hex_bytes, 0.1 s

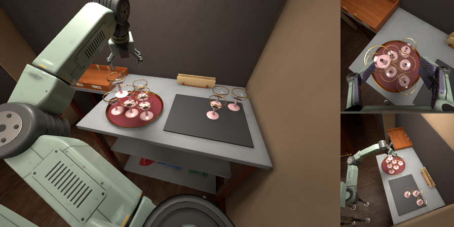R -201 234 563, -18 86 47, 93 0 35, 102. Camera 508, 0 69 72, 100 0 0

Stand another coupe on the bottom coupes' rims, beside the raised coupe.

77190C7F37CC805853272
